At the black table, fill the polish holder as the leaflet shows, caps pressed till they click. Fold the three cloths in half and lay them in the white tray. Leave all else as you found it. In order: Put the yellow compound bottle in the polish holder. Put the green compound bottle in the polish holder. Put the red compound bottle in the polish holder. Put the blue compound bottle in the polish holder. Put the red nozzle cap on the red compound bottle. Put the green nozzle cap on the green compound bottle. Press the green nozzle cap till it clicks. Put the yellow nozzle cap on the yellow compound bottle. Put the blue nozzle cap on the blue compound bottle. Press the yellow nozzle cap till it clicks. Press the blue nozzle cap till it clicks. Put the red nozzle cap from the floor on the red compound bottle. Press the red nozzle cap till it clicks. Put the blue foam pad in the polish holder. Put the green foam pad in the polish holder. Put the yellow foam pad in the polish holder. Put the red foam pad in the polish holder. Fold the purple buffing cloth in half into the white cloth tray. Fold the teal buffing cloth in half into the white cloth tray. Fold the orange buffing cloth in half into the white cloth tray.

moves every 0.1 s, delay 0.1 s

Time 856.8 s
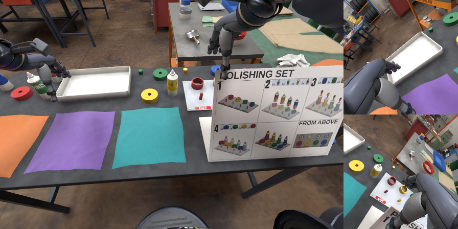C552 R531556340500600500490500599096t515488623i521606624m504606625r487607622l472604602e609532302 L408581345500600500511500401096t515512623i521394624m504394625r487393622l472396602e374578265 E494551

hold
R500499500 L500499500
R500495500e500495500 L500495500e500495500
R500490500e500490500 L500490500e500490500
R500485499e500485500 L500485500e500485500
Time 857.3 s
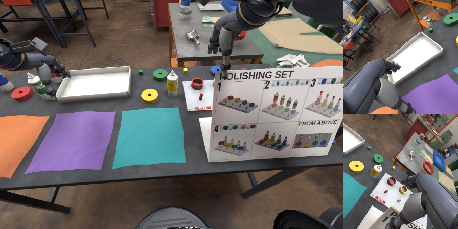C552 R531555340500600500490500599096t515488623i521606624m504606625r487607622l472604602e609533302 L408581345500600500511500401096t515512623i521394624m504394625r487393622l472396602e374578265 E494551

R500481499e500482500 L500481499e500482500
R500477500e500479500 L501477500e500479501
R500475500e499477500 L501475500e501478502
R500476500e500477500 L500476500e500478501
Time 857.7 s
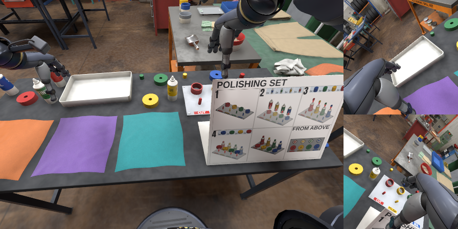C552 R530554341500600500490500599096t515488623i521606624m504606625r487607622l472604602e609533302 L408579345500600500510500401096t515512623i521394624m504394625r487393622l472396602e374578266 E494551

R500478500e500479500 L500478500e500479500
R500480500e500480500 L500480499e500479500
R500480500e500480500 L500479500e500480500
R500480500e500480500 L500480500e500480499
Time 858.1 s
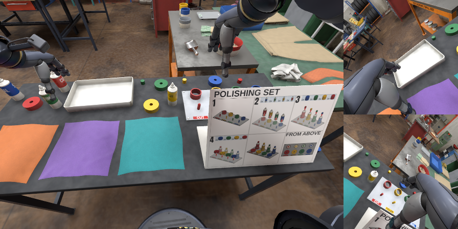C552 R530554341500600500490500599096t515488623i521606624m504606625r487607622l472604602e609533302 L408579345500600500510500401096t515512623i521394624m504394625r487393622l472396602e374578266 E494551

R500479500e500479500 L500480500e500479499
R500479500e500479500 L500479500e500478499
R500478499e500478500 L500478500e500478500
R500478499e500478499 L500477500e500478500
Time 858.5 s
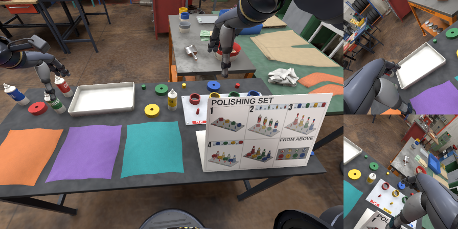C552 R530554341500600500490500599096t515488623i521606624m504606625r487607622l472604602e609533302 L408579345500600500510500401096t515512623i521394624m504394625r487393622l472396602e374578266 E494551

R501479500e500479499 L500479499e500479500
R501479500e500480500 L500480499e500480500
R500480500e500480500 L500481500e500480499
R500479500e500479500 L500479500e500479500
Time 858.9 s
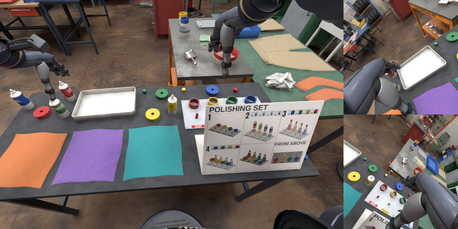C552 R531554340500600500490500599096t515488623i521606624m504606625r487607622l472604602e609533302 L408579345500600500511500401096t515512623i521394624m504394625r487393622l472396602e374578266 E494551

R500479500e500479500 L500478500e500479500
R500478500e500479500 L500478500e500479500
R500480500e500479500 L500480500e500480500
R500481500e500480500 L500481500e500480499
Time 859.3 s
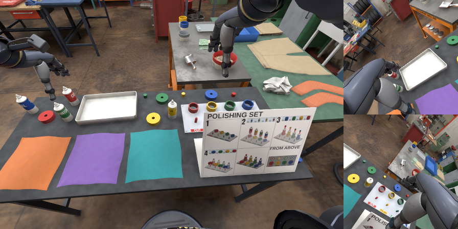C552 R531554341500600500490500599096t515488623i521606624m504606625r487607622l472604602e609533302 L408579345500600500510500401096t515512623i521394624m504394625r487393622l472396602e374578266 E494551

R500479500e500479500 L500479500e500479500
R500479500e500479500 L500479500e500479500
R500481499e500480500 L500481499e500480499
R500486499e501482500 L500485499e499481497
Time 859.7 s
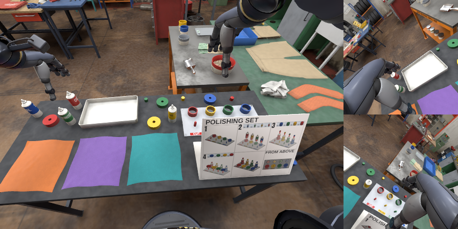C552 R531554341500600500490500599096t515488623i521606624m504606625r487607622l472604602e609533302 L408579345500600500510500401096t515512623i521394624m504394625r487393622l472396602e374578266 E494551

R500490500e501487500 L500490500e499487497
hold
hold
hold
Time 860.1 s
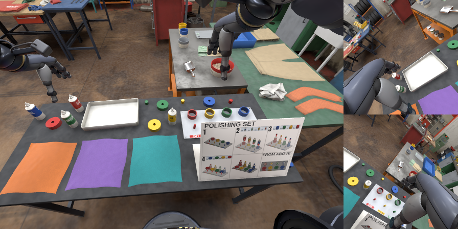C552 R530556341500600500490500599096t515488623i521606624m504606625r487607622l472604602e609533302 L408581345500600500510500401096t515512623i521394624m504394625r487393622l472396602e374578265 E494551

L500498500
hold
hold
B504500500
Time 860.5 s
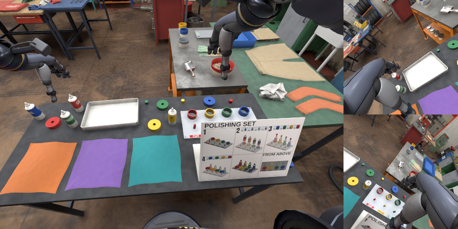C552 R530556341500600500490500599096t515488623i521606624m504606625r487607622l472604602e609533302 L408581345500600500510500401096t515512623i521394624m504394625r487393622l472396602e374578265 E494551

B515500500
B528500500
B540500500
B550500500
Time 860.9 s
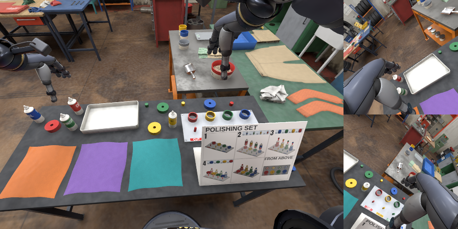C551 R530555341500600501490499599096t515488623i521606624m504606625r487607622l472604602e609533302 L408580345500600501510501401096t515512623i521394624m504394625r487393622l472396602e374578265 E494551

B557500499
B560500499
B560500499
B556500500
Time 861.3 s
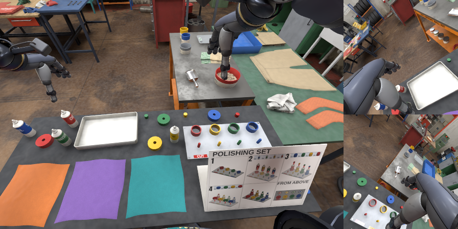C552 R531556340500600500490500599096t515488623i521606624m504606625r487607622l472604602e610532298 L408581345500600500510500401096t515512623i521394624m504394625r487393622l472396602e374578261 E494551

B549500500
B540500500
B529500500
L501498496 B516500500
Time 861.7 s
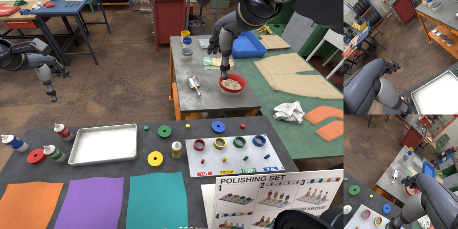C552 R531556340500600499490501599096t515488623i521606624m504606625r487607622l472604602e609532299 L408581345500600500510499401096t515512623i521394624m504394625r487393622l472396602e374578262 E494551

R501497494 B505500495
B499500483
B499500465
R503500499 L503499500 B500500449
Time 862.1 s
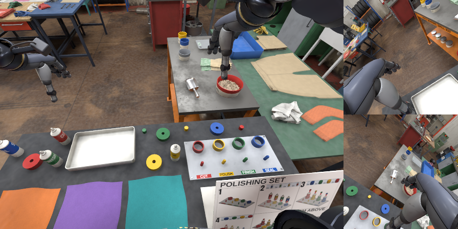C552 R531555341500600500490500599096t515488623i521606624m504606625r487607622l472604602e609532304 L409581345500600500510500401096t515512623i521394624m504394625r487393622l472396602e374578264 E494551

R504502503 B500500439
B500500436
B500500440
B500500449
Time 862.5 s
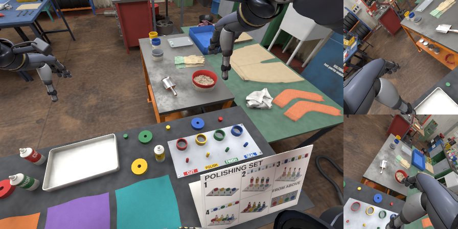C552 R531556340500600500490500599096t515488623i521606624m504606625r487607622l472604602e607532303 L409581345500600500510500401096t515512623i521394624m504394625r487393622l472396602e373578262 E494551

B500500464
B500500482
R497500501 L497501500
R496500502
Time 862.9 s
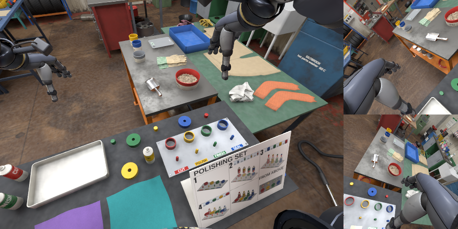C552 R531556340500600500490500599096t515488623i521606624m504606625r487607622l472604602e609533302 L409580345500600500510500401096t515512623i521394624m504394625r487393622l472396602e374578266 E494551

L498500500
hold
hold
hold
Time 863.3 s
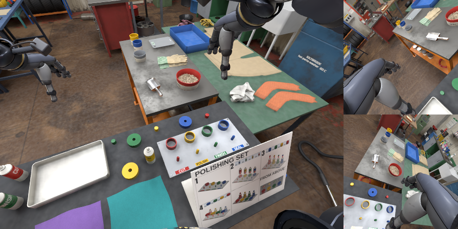C552 R531555340500600500490500599096t515488623i521606624m504606625r487607622l472604602e609532302 L408581345500600500510500401096t515512623i521394624m504394625r487393622l472396602e374578265 E494551

hold
hold
hold
hold
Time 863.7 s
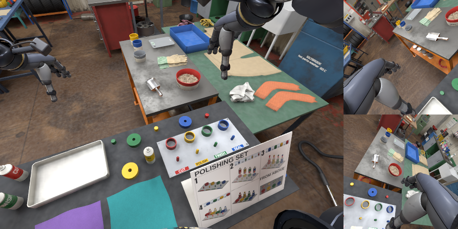C552 R530555340500600500490500599096t515488623i521606624m504606625r487607622l472604602e609532302 L408581345500600500510500401096t515512623i521394624m504394625r487393622l472396602e374578265 E494551

R501503499 L501502499
R501509500e500509500 L501509500e500509500
R500517500e500518500 L500517500e500518500
R499524501e500523500 L499524500e500523499
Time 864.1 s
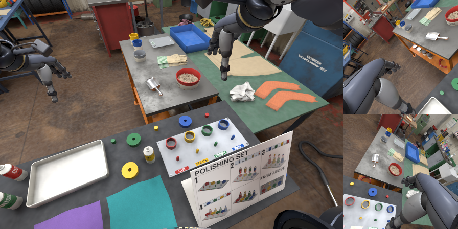C552 R531556341500600500490500599096t515488623i521606624m504606625r487607622l472604602e609532302 L408581345500600500510500401096t515512623i521394624m504394625r487393622l472396602e374577265 E494551

R499526501e501523500 L499526501e500523498
R500523500e501522500 L500523500e500521499
R501520499e500520500 L501520499e500520500
R501519499e500520500 L501519499e500520500
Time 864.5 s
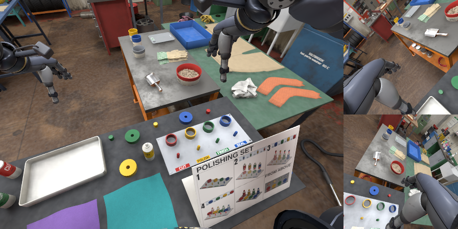C552 R531557340500600500490500599096t515488623i521606624m504606625r487607622l472604602e610532302 L409583345500600500510500401096t515512623i521394624m504394625r487393622l472396602e374577264 E494551

R500519500e500519500 L500519500e500519500
R500518500e500518500 L499518500e500519500
R499514500e499516500 L499515500e500517502
Re498511500 Le500511503
